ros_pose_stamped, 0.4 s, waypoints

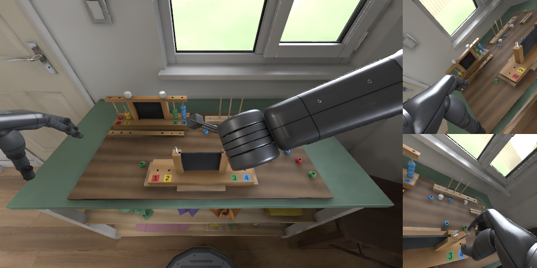R 409 -111 149, 9 -5 -99, 86 -49 10, 20, tips 15 23 125, 15 70 125, 7 44 73, -10 41 66, -21 39 59. L 355 334 223, 0 0 -100, -97 26 0, 96, tips 15 12 123, 21 -106 124, 4 -106 125, -13 -107 122, -28 -104 102. Base. Head 0 37. Camera 158 2 488, 69 0 -72, 0 -100 0
right_pose: {position: {x: 0.4093, y: -0.1109, z: 0.1488}, orientation: {x: 0.864, y: 0.502, z: 0.026, w: 0.043}}
right_gripper: {position: 0.0195}
right_thumb: {thumb_x: 0.0148, thumb_y: 0.0228, thumb_z: 0.1248}
right_index: {index_x: 0.0154, index_y: 0.0705, index_z: 0.1254}
right_middle: {middle_x: 0.0066, middle_y: 0.0442, middle_z: 0.0732}
right_ring: {ring_x: -0.0102, ring_y: 0.0408, ring_z: 0.0658}
right_little: {little_x: -0.0211, little_y: 0.0388, little_z: 0.0593}
left_pose: {position: {x: 0.3552, y: 0.3336, z: 0.2227}, orientation: {x: -0.610, y: 0.792, z: 0.001, w: 0.000}}
left_gripper: {position: 0.0960}
left_thumb: {thumb_x: 0.0151, thumb_y: 0.0120, thumb_z: 0.1231}
left_index: {index_x: 0.0211, index_y: -0.1057, index_z: 0.1242}
left_middle: {middle_x: 0.0040, middle_y: -0.1062, middle_z: 0.1253}
left_ring: {ring_x: -0.0125, ring_y: -0.1069, ring_z: 0.1216}
left_little: {little_x: -0.0281, little_y: -0.1044, little_z: 0.1022}
base: {forward: 0.0000, left: 0.0000, turn_left: 0.000}
head: {pan: -0.001, tilt: 0.647}

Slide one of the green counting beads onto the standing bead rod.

right_pose: {position: {x: 0.4143, y: -0.1159, z: 0.1838}, orientation: {x: 0.843, y: 0.536, z: 0.037, w: 0.031}}
right_gripper: {position: 0.0199}
right_thumb: {thumb_x: 0.0150, thumb_y: 0.0227, thumb_z: 0.1248}
right_index: {index_x: 0.0148, index_y: 0.0707, index_z: 0.1253}
right_middle: {middle_x: 0.0066, middle_y: 0.0432, middle_z: 0.0740}
right_ring: {ring_x: -0.0102, ring_y: 0.0408, ring_z: 0.0656}
right_little: {little_x: -0.0204, little_y: 0.0385, little_z: 0.0590}
left_pose: {position: {x: 0.3553, y: 0.3330, z: 0.2227}, orientation: {x: -0.612, y: 0.791, z: 0.001, w: 0.001}}
base: {forward: 0.0003, left: 0.0003, turn_left: -0.001}
head: {pan: -0.009, tilt: 0.651}
